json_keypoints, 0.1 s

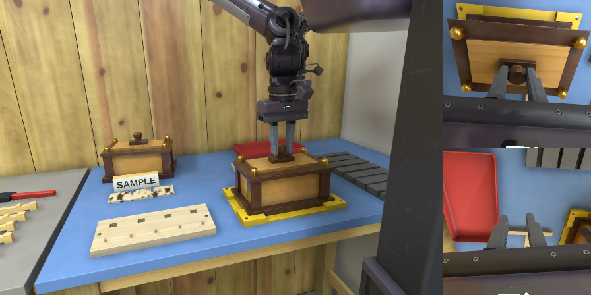R 524 -6 170, 0 0 -100, -95 -31 0, 27. L 249 118 143, 0 0 -100, -16 99 0, 27. Base. Camera -393 313 351, 95 -7 -29, -8 -100 -4
{"right": {"points": [523.5, -6.4, 289.9, 545.8, 0.9, 169.9, 501.5, -13.6, 169.8]}, "left": {"points": [248.7, 118.5, 263.2, 245.0, 141.2, 143.1, 252.6, 95.1, 143.3]}, "base": [0.0, 0.0, 0.000]}

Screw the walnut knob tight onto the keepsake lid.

{"right": {"points": [523.6, -6.2, 289.7, 545.9, 1.1, 169.8, 501.6, -13.4, 169.7]}, "left": {"points": [248.8, 117.4, 261.9, 246.5, 148.6, 142.1, 251.4, 87.0, 141.8]}}
